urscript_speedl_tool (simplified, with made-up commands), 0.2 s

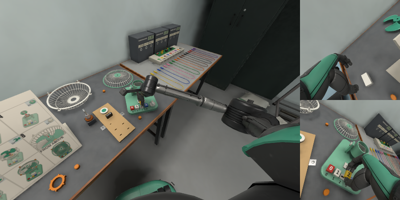R -36 457 420, 0 100 0, -27 0 96, 19, tips 15 29 124, 24 63 125, 6 64 125, -10 43 56, -22 42 51. L -803 365 -71, 0 100 0, 66 0 -75, 62, tips 15 -8 124, 24 -86 126, 6 -85 125, -10 -40 66, -21 -40 59. Base. Camera 530, 2 72 69, 100 -3 0

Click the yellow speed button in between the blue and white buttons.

right: speedl(in_tool([0.000, 0.002, 0.006, 0.00, 0.00, 0.00]), a=5)
right: rq_move(242)
right: set_thumb([0.000, 0.000, 0.000])
right: set_index([0.000, 0.000, 0.000])
right: set_middle([0.000, 0.000, 0.000])
right: set_ring([0.000, 0.000, 0.000])
right: set_little([0.000, 0.000, 0.000])
left: speedl(in_tool([0.000, 0.000, 0.000, 0.00, 0.00, 0.00]), a=5)
left: rq_move(89)
left: set_thumb([0.000, 0.000, 0.000])
left: set_index([0.000, 0.000, 0.000])
left: set_middle([0.000, 0.000, 0.000])
left: set_ring([0.000, 0.000, 0.000])
left: set_little([0.000, 0.000, 0.000])
set_base([0.000, 0.000, 0.00])
